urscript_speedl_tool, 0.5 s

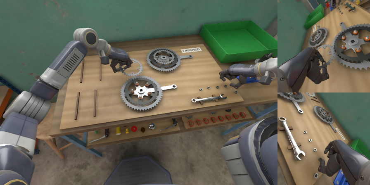R 443 506 395, 0 100 0, -63 0 77, 13, tips 18 27 107, 17 67 108, 6 43 74, -10 40 66, -21 39 60. L -83 479 462, 0 100 1, -88 1 -47, 11, tips 17 -28 106, 18 -64 108, 6 -44 68, -10 -41 61, -22 -40 55. Base. Camera 537, 0 83 56, 100 0 0

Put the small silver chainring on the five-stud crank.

speedl(in_tool([0.000, 0.000, 0.000, 0.00, 0.00, 0.00]), a=5) # right
rq_move(221) # right
set_thumb([0.000, 0.000, 0.000]) # right
set_index([0.000, 0.000, 0.000]) # right
set_middle([0.000, 0.000, 0.000]) # right
set_ring([0.000, 0.000, 0.000]) # right
set_little([0.000, 0.000, 0.000]) # right
speedl(in_tool([0.155, 0.011, 0.001, -0.01, -0.02, 0.34]), a=5) # left
rq_move(234) # left
set_thumb([0.000, 0.000, 0.000]) # left
set_index([0.000, 0.000, 0.000]) # left
set_middle([0.000, 0.000, 0.000]) # left
set_ring([0.000, 0.001, 0.003]) # left
set_little([0.000, 0.000, 0.000]) # left
set_base([0.000, 0.000, 0.000])
